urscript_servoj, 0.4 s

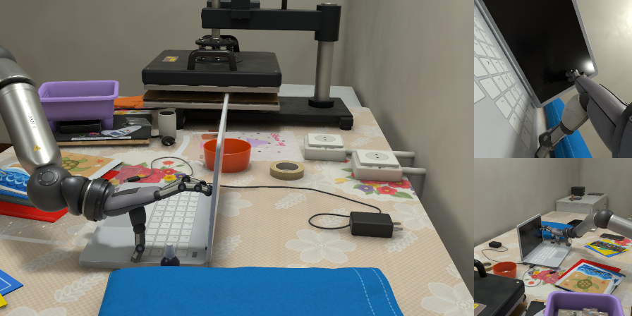R joints 119 49 -60 66 -33 51 42, 361 -763 49, 38 -57 -73, 67 -37 64, 81, tips -1 -30 86, 18 122 76, 4 120 78, -10 123 75. Torso joints 577. Camera 5 -1340 430, 59 72 -35, 78 -63 2
servoj([2.0787, 0.8491, -1.0520, 1.1445, -0.5830, 0.8880, 0.7394])
rq_move(0)
set_thumb([-0.001, -0.030, 0.086])
set_index([0.018, 0.122, 0.076])
set_middle([0.004, 0.120, 0.078])
set_ring([-0.010, 0.123, 0.075])
set_torso([0.577])

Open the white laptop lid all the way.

servoj([2.0084, 0.9290, -0.9519, 0.9952, -0.5875, 0.8373, 0.7675])
set_thumb([0.027, -0.049, 0.060])
set_index([0.018, 0.111, 0.089])
set_middle([0.002, 0.125, 0.079])
set_ring([-0.010, 0.111, 0.088])
set_torso([0.576])
